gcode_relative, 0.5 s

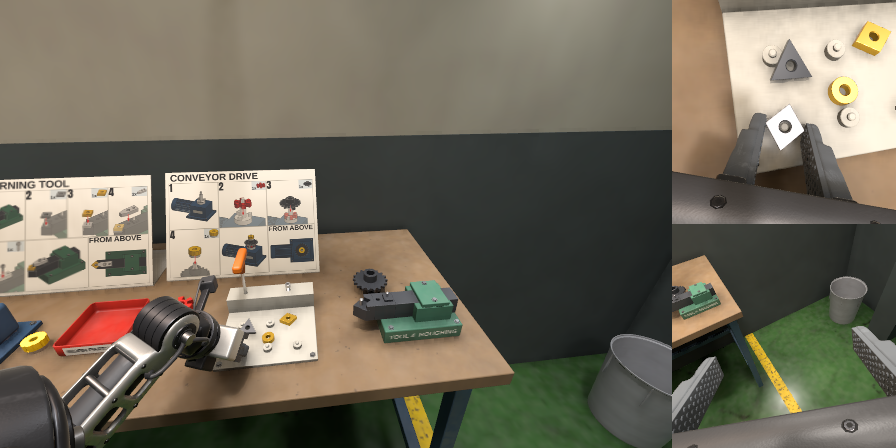R 165 -330 426, 85 23 -47, 32 -94 12, 110. L 314 450 29, 50 22 -84, 39 -92 0, 31. Base. Head 36 26. Camera 114 54 495, 72 53 -44, 59 -81 0

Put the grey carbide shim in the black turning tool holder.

T2 G91 G1 X24.3 Y-17.0 Z48.5 A0.0 B0.1 C-12.3 S20.9
